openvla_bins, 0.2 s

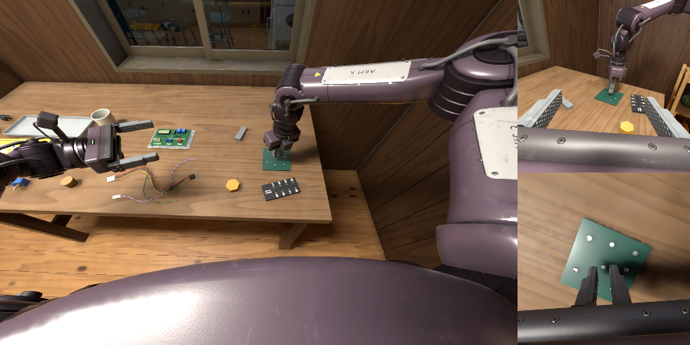R 71 -72 649, -5 46 89, 91 -35 23, 16. L -275 -83 437, 91 -27 32, 40 78 -48, 110. Camera 544, 0 -55 -84

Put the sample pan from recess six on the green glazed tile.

134 129 98 153 118 134 36 128 128 128 128 128 128 255
